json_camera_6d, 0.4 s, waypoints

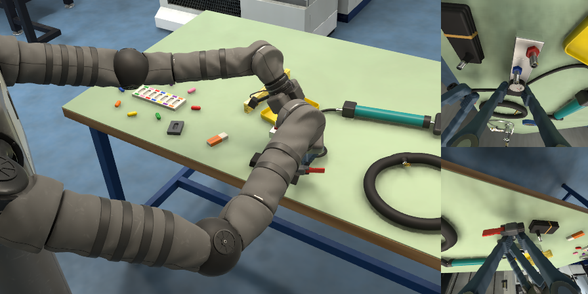R 197 33 1300, 13 33 93, -99 -1 15, 11. L 238 -18 1379, 52 80 29, 52 -57 64, 31. Camera 915, -8 -78 -63
{"right": {"position": [0.197, 0.033, 1.300], "rotation": [-0.060, 0.944, -0.326, -0.989, -0.012, 0.145], "gripper": 0.011}, "left": {"position": [0.238, -0.018, 1.379], "rotation": [-0.673, 0.182, 0.717, 0.523, -0.568, 0.635], "gripper": 0.031}}

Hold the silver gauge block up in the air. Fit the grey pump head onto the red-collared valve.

{"right": {"position": [0.224, 0.031, 1.272], "rotation": [0.362, 0.899, -0.245, -0.877, 0.418, 0.236], "gripper": 0.000}, "left": {"position": [0.148, -0.032, 1.413], "rotation": [-0.464, 0.024, 0.886, 0.795, -0.429, 0.428], "gripper": 0.001}}
